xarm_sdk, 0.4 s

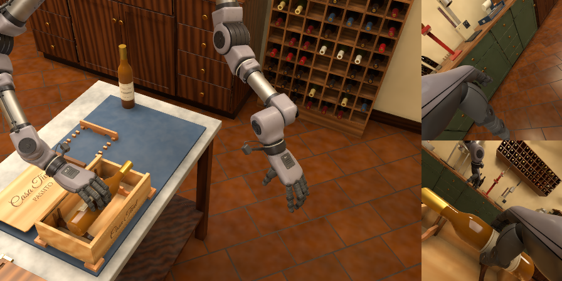R 298 -400 136, 42 19 -89, 80 39 46, 49, tips 16 13 124, 23 77 125, 5 77 125, -13 77 122, -34 74 109. L 617 15 160, 0 0 -100, -100 0 0, 96, tips 15 12 123, 26 -105 124, 5 -106 125, -16 -106 122, -40 -102 103. Base. Camera 1088 -697 1115, -55 50 -68, 64 77 5
right.set_servo_cartesian([298.1, -399.7, 135.5, 152.7, 0.9, 115.8])
right.set_gripper_position(433)
right.move_thumb(15.8, 13.3, 124.5)
right.move_index(23.2, 77.2, 125.3)
right.move_middle(5.0, 77.2, 125.4)
right.move_ring(-13.5, 77.2, 121.6)
right.move_little(-33.8, 74.1, 108.9)
left.set_servo_cartesian([617.1, 15.2, 159.9, 180.0, 0.0, -90.0])
left.set_gripper_position(850)
left.move_thumb(15.0, 12.0, 123.1)
left.move_index(25.9, -105.4, 124.4)
left.move_middle(5.0, -106.2, 125.3)
left.move_ring(-16.1, -106.3, 121.7)
left.move_little(-39.7, -102.0, 103.2)
base.move(0.0, 0.0, 0.0)

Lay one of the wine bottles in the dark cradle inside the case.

right.set_servo_cartesian([298.7, -399.5, 90.5, 150.4, 2.0, 115.6])
right.set_gripper_position(303)
right.move_thumb(17.4, 45.4, 116.5)
right.move_index(22.2, 61.3, 122.2)
right.move_middle(5.0, 68.1, 123.2)
right.move_ring(-13.5, 73.9, 121.0)
right.move_little(-36.2, 72.8, 108.9)
left.set_servo_cartesian([617.3, 14.9, 160.1, 180.0, 0.0, -90.0])
